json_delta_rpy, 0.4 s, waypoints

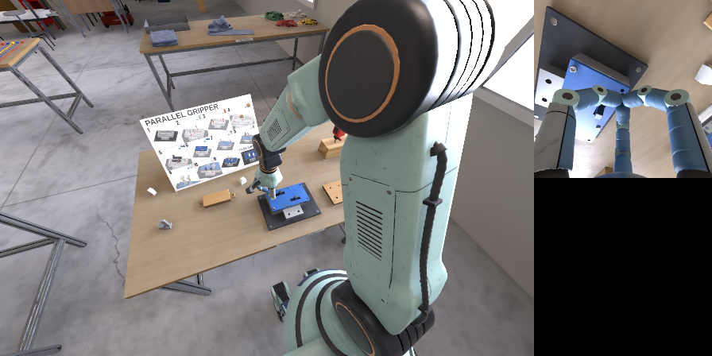R 382 66 64, 0 0 -100, 100 -1 0, 3, tips 0 -10 133, 7 4 133, -8 5 133. Base. Camera 41 187 658, 55 -19 -81, -32 -95 0

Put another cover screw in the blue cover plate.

{"arm": {"position": {"x": 0.0, "y": 0.0, "z": -12.9}, "grip": 0.00, "thumb": {"thumb_x": 0.0, "thumb_y": 3.4, "thumb_z": -2.4}, "index": {"index_x": -4.6, "index_y": -2.6, "index_z": -3.6}, "middle": {"middle_x": 4.8, "middle_y": -2.8, "middle_z": -3.8}}, "base": {"forward": 0.0, "left": 0.2, "turn_left": 0.0}}
